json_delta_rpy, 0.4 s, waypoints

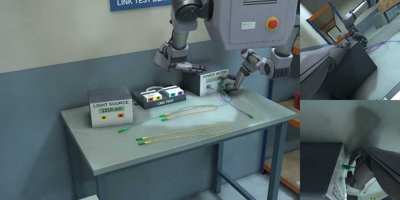R 521 -116 51, 29 94 -15, -23 -9 -97, 7, tips 14 31 108, 22 64 109, 5 44 70, -11 41 62, -27 38 57. L 572 34 75, 3 -41 -91, -3 91 -41, 30, tips 56 -104 74, 30 -144 96, 5 -154 101, -20 -146 97, -44 -122 85. Base. Camera -1243 591 789, 90 -16 -40, -18 -98 -3

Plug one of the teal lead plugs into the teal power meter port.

{"right": {"position": {"x": -2.0, "y": 0.4, "z": -4.0}, "rotation": {"roll": 0.1, "pitch": 0.1, "yaw": 0.0}, "grip": 0.00, "thumb": {"thumb_x": 1.3, "thumb_y": 6.5, "thumb_z": 0.0}, "index": {"index_x": -0.4, "index_y": -9.0, "index_z": 0.2}, "middle": {"middle_x": 0.0, "middle_y": 0.0, "middle_z": 4.0}, "ring": {"ring_x": -0.2, "ring_y": -1.0, "ring_z": 4.6}, "little": {"little_x": -0.3, "little_y": 0.2, "little_z": 3.1}}, "left": {"position": {"x": -6.0, "y": 3.6, "z": -15.7}, "rotation": {"roll": 4.8, "pitch": 0.9, "yaw": 0.4}, "grip": 0.15, "thumb": {"thumb_x": -0.8, "thumb_y": -0.6, "thumb_z": 0.1}, "index": {"index_x": -4.0, "index_y": 17.0, "index_z": 15.0}, "middle": {"middle_x": -1.0, "middle_y": 20.0, "middle_z": 17.0}, "ring": {"ring_x": 0.0, "ring_y": 2.0, "ring_z": 2.4}}, "base": {"forward": -0.1, "left": 0.2, "turn_left": 0.0}}
